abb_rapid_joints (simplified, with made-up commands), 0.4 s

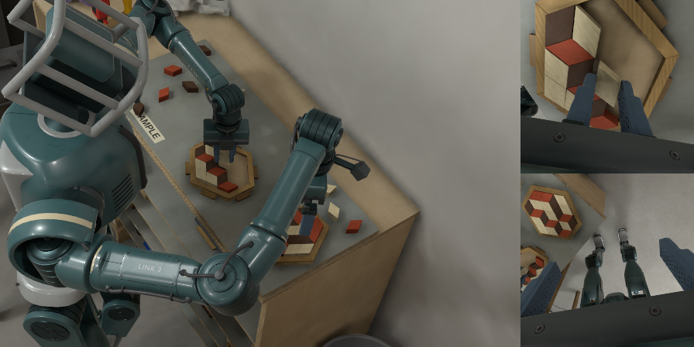R joints 104 19 -75 80 -80 111 -115, 476 -69 396, 0 0 -100, 0 -100 0, 110. L joints 31 74 -55 126 -116 81 -35, 317 312 68, 0 1 -100, 99 10 0, 26. Torso joints 503. Base. Camera 319 -927 1527, 5 63 -77, 100 3 8
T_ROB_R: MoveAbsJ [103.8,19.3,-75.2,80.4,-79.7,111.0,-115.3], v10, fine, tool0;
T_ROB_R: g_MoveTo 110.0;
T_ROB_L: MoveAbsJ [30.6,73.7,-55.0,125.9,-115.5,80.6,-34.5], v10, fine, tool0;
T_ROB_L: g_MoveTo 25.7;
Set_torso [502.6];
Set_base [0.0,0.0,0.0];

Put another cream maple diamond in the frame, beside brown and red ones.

T_ROB_L: MoveAbsJ [28.8,72.9,-56.2,125.5,-118.1,79.0,-33.6], v50, fine, tool0;
T_ROB_L: g_MoveTo 21.2;
Set_base [-0.1,-0.1,0.0];
